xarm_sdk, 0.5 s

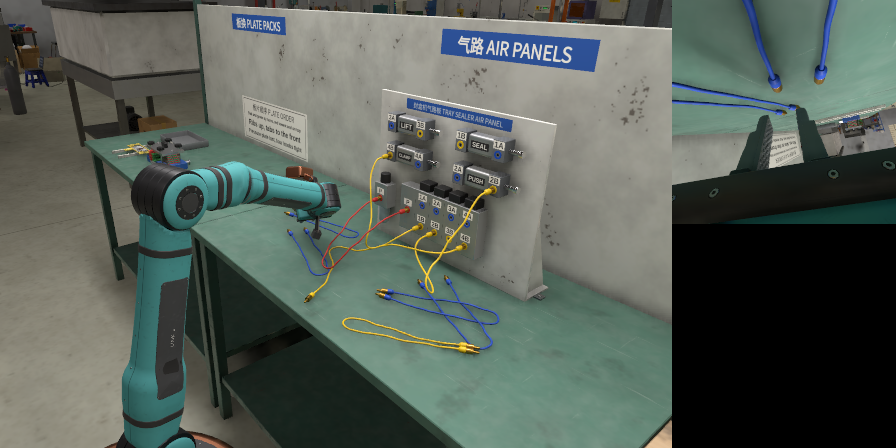R 556 590 912, -6 80 -60, -100 -8 0, 28. Base. Camera 214 -944 1597, 25 88 -41, 96 -28 0
arm.set_servo_cartesian([556.5, 590.0, 911.8, 179.7, 53.2, -85.9])
arm.set_gripper_position(213)
base.move(0.0, 0.0, 0.0)

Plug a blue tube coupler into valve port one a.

arm.set_servo_cartesian([557.5, 597.4, 891.6, 180.2, 53.0, -86.1])
base.move(-0.2, 0.0, 0.0)
